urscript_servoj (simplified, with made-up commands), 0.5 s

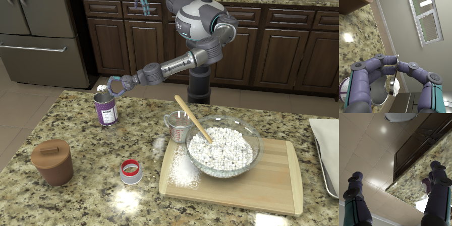R joints 159 19 51 93 -28 -88 -42, 275 -85 328, 0 0 -100, 0 100 0, 83, tips 0 -50 96, 8 49 97, -8 49 97. L joints 99 38 65 60 8 -3 67, 591 206 210, 90 -37 -23, 0 -54 84, 0, tips 0 6 84, 8 -3 85, -8 -3 85. Torso joints 405. Camera 882 1056 843, -41 -64 -65, -83 56 -3
right: servoj([2.7773, 0.3327, 0.8895, 1.6187, -0.4889, -1.5407, -0.7252])
right: rq_move(0)
right: set_thumb([0.000, -0.050, 0.096])
right: set_index([0.008, 0.049, 0.097])
right: set_middle([-0.008, 0.049, 0.097])
left: servoj([1.7308, 0.6638, 1.1285, 1.0485, 0.1468, -0.0602, 1.1726])
left: rq_move(255)
left: set_thumb([0.000, 0.006, 0.084])
left: set_index([0.008, -0.003, 0.085])
left: set_middle([-0.008, -0.003, 0.085])
set_torso([0.405])

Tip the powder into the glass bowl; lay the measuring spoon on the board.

left: servoj([2.0333, 0.3811, 0.5854, 1.1175, 0.2338, 0.0830, 1.2191])
left: set_thumb([0.000, -0.009, 0.072])
left: set_index([0.008, 0.010, 0.074])
left: set_middle([-0.008, 0.011, 0.071])
